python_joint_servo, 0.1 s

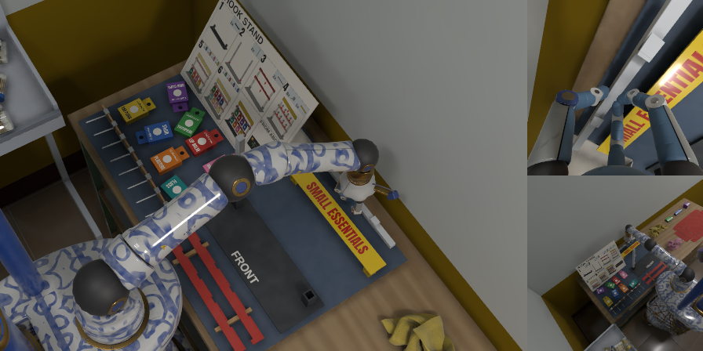R joints -10 70 -33 48 34 63 163, 722 -23 51, 11 -1 -99, -99 -3 -11, 9, tips 0 -18 144, 5 8 141, -6 8 141. Torso joints 584. Base. Camera 7 -554 1674, 30 38 -87, 84 -54 5
arm.servo_j([-0.183, 1.229, -0.572, 0.830, 0.602, 1.095, 2.844])
arm.gripper.move(0.009)
arm.move_thumb(0.000, -0.018, 0.144)
arm.move_index(0.005, 0.008, 0.141)
arm.move_middle(-0.006, 0.008, 0.141)
torso.move(0.584)
base.move(0.000, 0.000, 0.000)

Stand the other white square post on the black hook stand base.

arm.servo_j([-0.209, 1.128, -0.571, 0.967, 0.597, 1.008, 2.757])
arm.gripper.move(0.022)
arm.move_thumb(0.000, 0.012, 0.125)
arm.move_index(-0.020, -0.012, 0.117)
arm.move_middle(0.019, -0.011, 0.117)
